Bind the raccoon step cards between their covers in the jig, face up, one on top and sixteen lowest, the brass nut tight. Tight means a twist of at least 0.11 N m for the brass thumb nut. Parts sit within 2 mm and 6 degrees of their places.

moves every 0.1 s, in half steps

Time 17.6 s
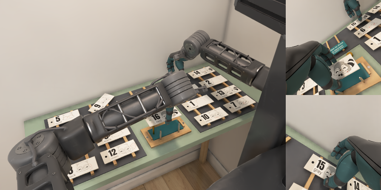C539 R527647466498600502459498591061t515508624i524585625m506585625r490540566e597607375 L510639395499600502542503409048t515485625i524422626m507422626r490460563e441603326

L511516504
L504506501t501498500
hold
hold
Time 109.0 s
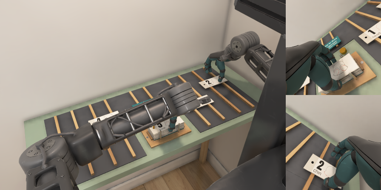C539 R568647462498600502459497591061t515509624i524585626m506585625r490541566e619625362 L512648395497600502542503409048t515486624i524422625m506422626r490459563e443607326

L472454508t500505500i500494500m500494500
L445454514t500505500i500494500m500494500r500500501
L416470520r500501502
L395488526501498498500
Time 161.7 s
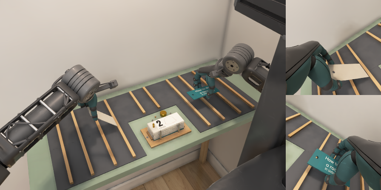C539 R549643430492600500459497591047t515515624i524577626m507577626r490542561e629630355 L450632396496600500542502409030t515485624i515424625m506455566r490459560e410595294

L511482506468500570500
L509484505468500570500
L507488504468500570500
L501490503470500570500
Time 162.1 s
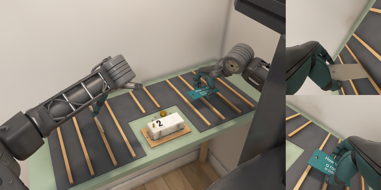C539 R549643430493600500459497591047t515515624i524577626m507577626r490542561e629630355 L450628396451585479541501409030t515485624i515424625m506455566r490459560e421590313

L497494501471500564500
L492500500474500557500e548480548
L485508500480500544500e532484531
L478518497487502527500
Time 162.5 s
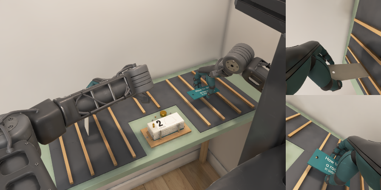C539 R550643430492600500459497591047t515515624i524577626m507577626r490542561e629629355 L446627395425557467541502409030t515485624i515424625m506455566r490459560e430586323

L478526495494500513500
L487528496
L500524500
L511512506
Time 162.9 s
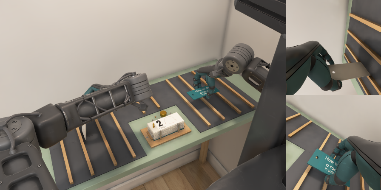C539 R549643430492600500459497591047t515515624i524577626m507577626r490542561e629630355 L444632395423554466541501409030t515485624i515424625m506455566r490459560e431588323

L520504510
L527500513
L531500514
L537500516
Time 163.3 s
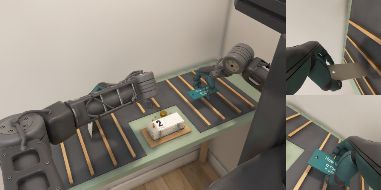C539 R550643430492600500459497591047t515515624i524577626m507577626r490542561e629630355 L450632397423554466541501409030t515485624i515424625m506455566r490459560e435589326

L536502518
L534504517
L531506514
L531506514
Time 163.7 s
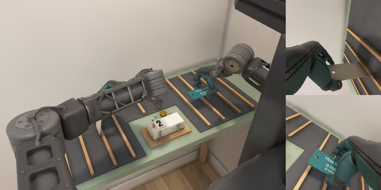C539 R550643430492600500459497591047t515515624i524577626m507577626r490542561e629630355 L456633400423554466541501409030t515485624i515424625m506455566r490459560e441590330

L529510513
L529512513e529502515
L524512510500502500500
hold
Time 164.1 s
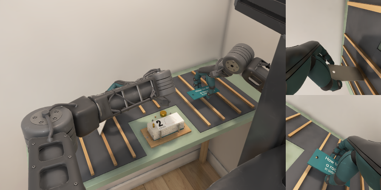C539 R550643430492600500459497591047t515515624i524577626m507577626r490542561e629630355 L462635403423554467540501409030t515485624i515424625m506455566r490459560e446591333

hold
hold
hold
Lt500497500i501503500
L500498500t499500500i500501500
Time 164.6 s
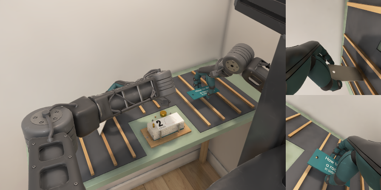C539 R550643430492600500459497591047t515515624i524577626m507577626r490542561e629630355 L462635403423554467540501408030t515485624i515424625m506455566r490459560e447591333

Lt500502500i500498500
Lt500504500i499496500
Lt501505500i500495500
L500500500501500498500t500503500i500495500m500500501r500500501
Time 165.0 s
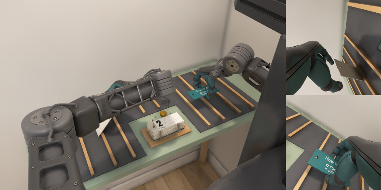C539 R550643430492600500459497591047t515515624i524577626m507577626r490542561e629630355 L462635403423554467540501408036t515489624i515420625m506455566r490459560e447591333

L498500499505500491500t500501500m500501504r500501503
L496500499508500482500m500501505r500501505
L494500498512500474500m500500505
L492500498514500469500m500500504r500500503
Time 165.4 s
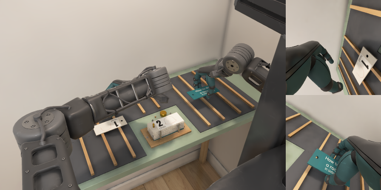C539 R550643430492600500459497591047t515515624i524577626m507577626r490542561e629630355 L462635403429564470540502409038t515490624i515417625m506456571r490460564e442592331

L493502496515500465500
L493500496516500463500r500500501
L493500496515500465500m500500501
L492500498515500465500e457508463
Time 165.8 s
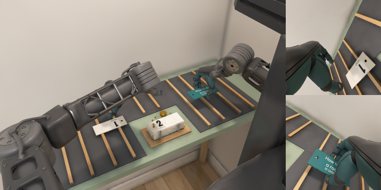C539 R549643430492600500459497591047t515515624i524577626m507577626r490542561e629630355 L461636403448582478541502409038t515490624i515417625m506456574r490460566e434594324

L492502498515502465500e456506461
L492502498517502466500
L491502495517500466500
L491502495516500463500
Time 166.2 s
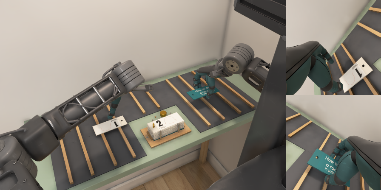C539 R549643430492600500459497591047t515515624i524577626m507577626r490542561e629630355 L461637402469594489540502409038t515490624i515417625m506456574r490460566e425596316

L492502498516500463500
L492502498515500465500
L493504496513500471500
L493504496512500476500
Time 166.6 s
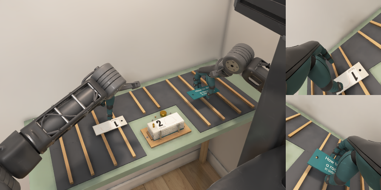C539 R549643430492600500459497591047t515515624i524577626m507577626r490542561e629630355 L460638402492600499541502409038t515490624i515417625m506456574r490460566e419600306

L497502497507502485500
hold
hold
L499500502
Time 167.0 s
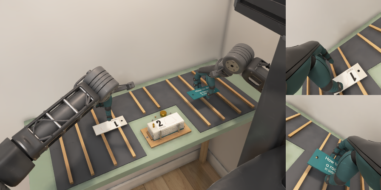C539 R550643430492600500459497591047t515515624i524577626m507577626r490542561e629630355 L460638402499600502540502408038t515490624i515417625m506456574r490460566e417601303

hold
Lt500502501i501496501m500500504
Lt500509501i503489501m499495522
Lt500516500i505483500m499472544
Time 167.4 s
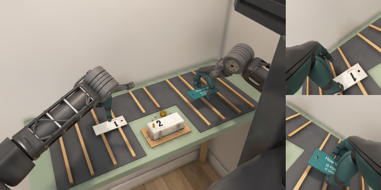C539 R550643430492600500459497591047t515515624i524577626m507577626r490542561e629630355 L459638402499600502540502408048t515496625i517409626m506455589r490460566e417601303

Lt500518498i506485499m500449544
Lt500514498i506489498m501445527
Li504494498m502463507
Li502497499m501483500
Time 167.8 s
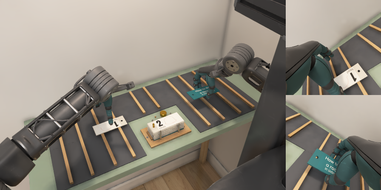C539 R549643430492600500459497591047t515515624i524577626m507577626r490542561e629630355 L459638402499600502540502408096t515512623i523395624m506397626r490460566e417601303

hold
L500504500t500495502i500508502m500506500
L503518499500496500500t500483502i500516502m500511500
L506536500501494498500t500484501i500514501m500511500
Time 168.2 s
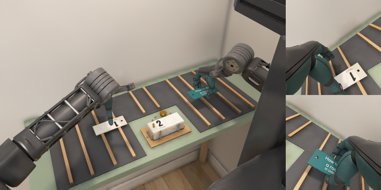C539 R549643430492600500459497591047t515515624i524577626m507577626r490542561e629630355 L460640402499600502542502409084t515504625i523406626m506403625r490460566e417601303

L506546500t500489500i500510499m500512500e506514500
L504546499500498500500i500507499m500511500e504510499
L502528501i500504500m500505500
Lt500499498i500502500m500504500
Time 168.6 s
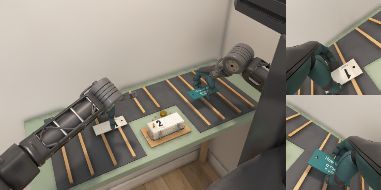C539 R550643430492600500459497591047t515515624i524577626m507577626r490542561e629630355 L461647402499600502543502410067t515496625i523415625m506413626r490460566e418604303

Lt500502500i500502500
Lt500497500i500504500m500505499r500500498
Lt500499500i500501500m500501500r500500501
Lt500493500i500502500m500502500r500500499
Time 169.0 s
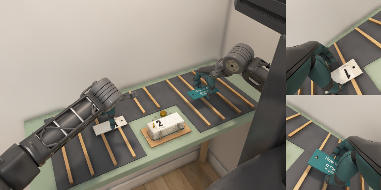C539 R550643430492600500459497591047t515515624i524577626m507577626r490542561e629630355 L461647402499600502543502410062t515494625i523417625m506417625r490460565e418604303

Lt500497500i500498500m500498500r500500501
Li501500500m500501500
Li500498500m500498500r500500501
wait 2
L500520500
L500538500
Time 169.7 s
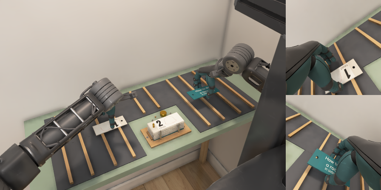C539 R549643430492600500459497591047t515515624i524577626m507577626r490542561e629630355 L460648402499600502543503410061t515491625i523416625m506415625r490460566e418604303

L501544498
L500532500
L498518499
hold
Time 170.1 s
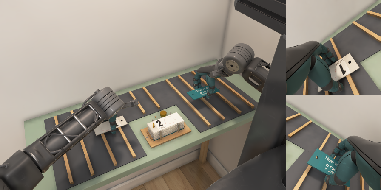C539 R550643430492600500459497591047t515515624i524577626m507577626r490542561e629630355 L461655402499600502543502410061t515491625i523416625m506415625r490460566e419607303

hold
Rt502505500
Lt500495500i500506500m500506500
Lt500489500i500512500m500512500
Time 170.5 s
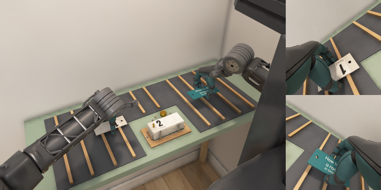C539 R550643430492600500459497591047t516515624i524577626m507577626r490542561e629630355 L460656402499600502543502410055t515489625i523419625m506418625r490460566e419607302

Lt500489500
Lt500499500i500501500m500501500
Lt500499500r500500499
Rt499504499 Lt500499499r500500498
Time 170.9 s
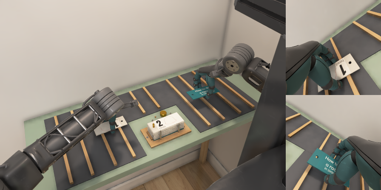C539 R550643430492600500459497591047t516515624i524577626m507577626r490542561e629630355 L460655402499600502543502410049t515486625i524422625m506422625r490460566e419607302

L500498500t500497500i500501500m500501500
L501484503i500502500
L504466501t500498500
L517452499500510500500i500502500m500502500r500500499
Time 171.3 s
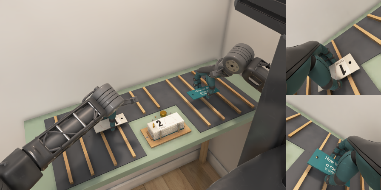C539 R550643430492600500459497591047t515515624i524577626m507577626r490542561e629630355 L461651402499600502543503410048t515485625i524423626m506422626r490460564e419606303

L528450496500524500500
L535456494500544500500
L533468494500560500500t500497500e481474486
L531478495498572499500
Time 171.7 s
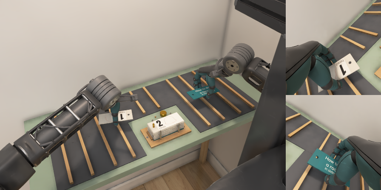C539 R550643430492600500459497591047t515515624i524577626m507577626r490542561e629630355 L468643401499600503510503401048t515485625i524423626m506423626r490460563e417602302

L531480495498574499500
L533484496501574498500
L533484496501574498500
L533488496500574500500
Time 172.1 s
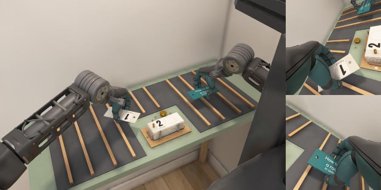C539 R550643430492600500459497591047t515515624i524577626m507577626r490542561e629630354 L474640400501600502459502409047t515485625i524423626m506423626r490460563e415599301

L535488496500574500500
L535494496500574500500
L535494496498576499500
L535498494498576499500
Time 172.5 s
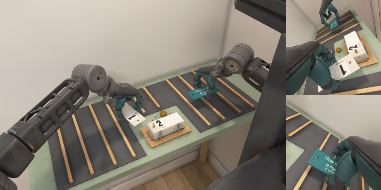C539 R549643430492600500459497591047t515515624i524577626m507577626r490542561e629630354 L482638399501600501419502442047t515485625i524423626m506423626r490460563e418599306

L535498496500574500500
L535500494500574500500
L537498495500574500500e548496555
L537498497500574500500e554490557
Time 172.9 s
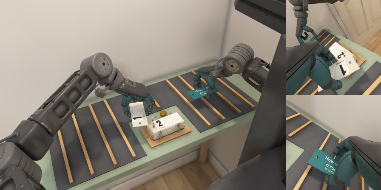C539 R550643430492600500459497591047t515515624i524577626m507577626r490542561e629630355 L489638398502600500401502490047t515485625i524423626m506423626r490460563e427600316

L535500496500574500500e560490557
L535500494500574500500e566488556
L537502495500574500500e572486556
L537500497500574500500e576478553
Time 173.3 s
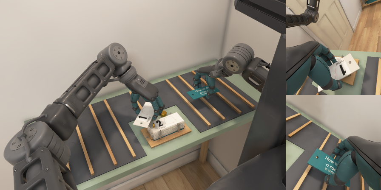C539 R549643430492600500459497591047t515515624i524577626m507577626r490542561e629630355 L496638397503600500409503541047t515485625i524423626m506423626r490460563e440598327

L537500497500574500500
L537500495500574500500
L540500494500572500500t501497499m500501499e582468540
L544502493501564503500e573462533
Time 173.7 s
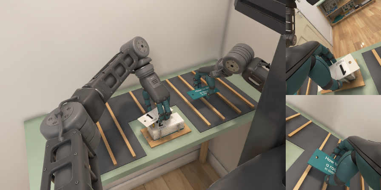C539 R550643430493600500459497591047t515515624i524577626m507577626r490542561e629630355 L504638396503600499441503581047t515485625i524423626m506423625r490460563e456593337

L546504493501552503500e566466525
L540516494500530500500e546484514
L529522494500512500500
L515518498
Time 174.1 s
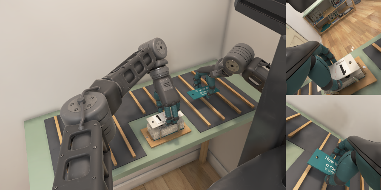C539 R550643430492600500459497591047t515515624i524577626m507577626r490542561e629630355 L512641394502600499457502590047t515485624i524423626m506422625r490460563e466589340

hold
hold
hold
L500504500497498501500
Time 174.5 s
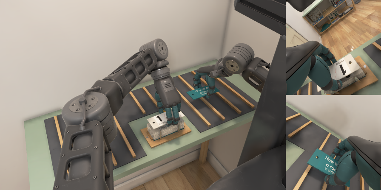C539 R549643430492600500459497591047t515515624i524577626m507577626r490542561e629630355 L512642395501600499457502590047t515485624i524423626m506422625r490460563e467589340

L500508500495498503500
L500510500e515494507
L500510500499500502500e505490504
hold
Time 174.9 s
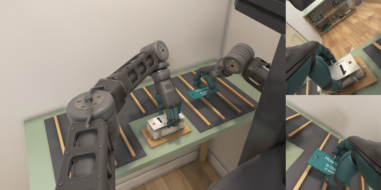C539 R550643430492600500459497591047t515515624i524577626m507577626r490542561e629630355 L512643395500600496456503590047t515485624i524423626m506422625r490460563e469588341

hold
hold
L500506500
L498512499499502502500
L498516499
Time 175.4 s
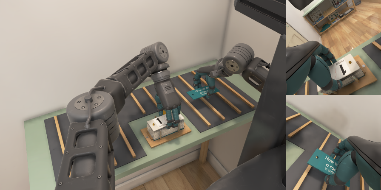C539 R549643430492600500459497591047t515515624i524577626m507577626r490542561e629630355 L512645394499600496457503590047t515485624i524423626m506422625r490460563e469589341

L500514500
L500510500
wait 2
Lt499498500
Lt500499500i500501500
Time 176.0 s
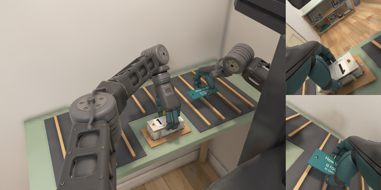C539 R549643430492600500459497591047t515515624i524577626m507577626r490542561e629630355 L512647394499600496457503590047t515485624i524423626m506423625r490460563e470589341

Lt500501500i500499500m500499500
Lt500503500i500496500m500496500
Lt500505500i500494500m500494500
Lt500509500i500490500m500491500r500500501
Lt500506500i500493500r500500502
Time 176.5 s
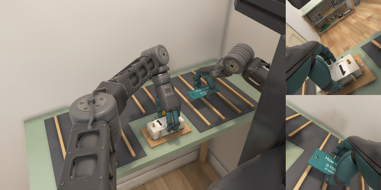C539 R549643430492600500459497591047t515515624i524577626m507577626r490542561e629630355 L512647394499600496457503590062t515492624i524414626m506415625r490460564e470590341

hold
Lr500500502
hold
L500498500
L500482500
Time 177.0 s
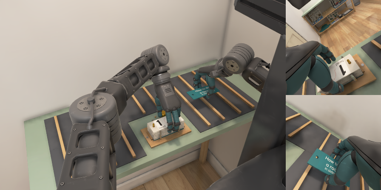C539 R550643430492600500459497591047t515515624i524577626m507577626r490542561e629630355 L512647394499600496457503590066t515494624i524413626m507413625r490460566e470590341

L500466500
L499456502501500496500
L500460500503500497500
L498474499503500497500
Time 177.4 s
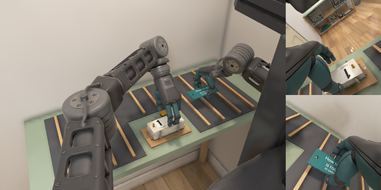C539 R549643430492600500459497591047t515515624i524577626m507577626r490542561e629630355 L512639394500600498457502590066t515494624i524412626m507413625r490460566e467587341

hold
hold
hold
R500484500 L487498496500492500500t500496500m500501500
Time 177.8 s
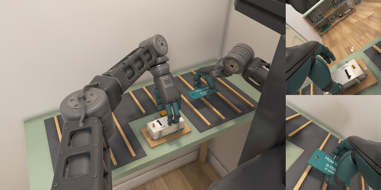C539 R550643430492600500459497591047t515515624i524577626m507577626r490542561e629630355 L512638394501600498457502590066t515494624i524412626m507413625r490460566e466586340

R497468497 L471496493500482500500r500500499
R480460483 L456494493500464500500r500499500e428502482
R462466467 L456494493498448499500t500498500i500501500m500501500r500500499e413500469
R441478448501500498500 L457492491500436500500i500500499r500500501
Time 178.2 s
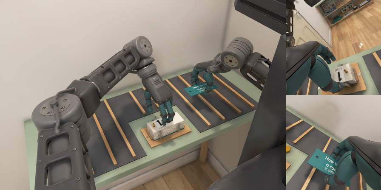C539 R545635426492600500459497591047t515515624i524577626m507577626r490542561e627629357 L503637393501600498433502575061t515490624i524413626m506414625r490460565e453587337

R426494435 L459494489500430500500t500501500i500503499m500502500
R416504426503500497500 L461494490500428500500i500502500
R415506423503498497500e451514501 L461494492499426497500
R414506421503498497500e447512502 L463492492501426498500
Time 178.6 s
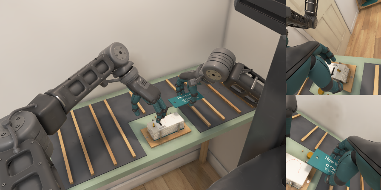C539 R528636411494600502459496591047t515515624i524577626m507577626r490542561e618632357 L496635391502600499405502532060t515491624i524415625m506415625r490460566e434588326

R415506423 L463494492500428500500
R420508427503500499500 L463494491500428500500e431490434
R432512437 L463494492501428498500e436484432
R453520456 L463494492501428498500
